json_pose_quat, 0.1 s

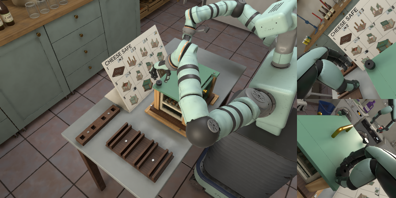R 484 40 214, 0 1 -100, -16 99 1, 19, tips 12 23 104, 21 55 105, 5 54 105. L 455 299 278, 0 0 -100, -99 -15 0, 34, tips 13 -16 104, 20 -62 105, 6 -63 105. Base. Camera 92 860 917, 40 -52 -76, -80 -60 0
{"right": {"position": [0.484, 0.040, 0.214], "rotation": [0.001, 0.083, -0.997, -0.005], "gripper": 0.019, "thumb": [0.012, 0.023, 0.104], "index": [0.021, 0.055, 0.105], "middle": [0.005, 0.054, 0.105]}, "left": {"position": [0.455, 0.299, 0.278], "rotation": [0.001, -0.759, 0.651, 0.001], "gripper": 0.034, "thumb": [0.013, -0.016, 0.104], "index": [0.020, -0.062, 0.105], "middle": [0.006, -0.063, 0.105]}, "base": [0.000, 0.000, 0.000]}

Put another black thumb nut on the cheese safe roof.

{"right": {"position": [0.485, 0.039, 0.214], "rotation": [0.002, 0.083, -0.997, -0.004], "gripper": 0.005, "thumb": [0.014, 0.035, 0.101], "index": [0.019, 0.048, 0.104], "middle": [0.005, 0.049, 0.103]}, "left": {"rotation": [0.001, -0.759, 0.651, 0.002], "middle": [0.006, -0.063, 0.106]}}
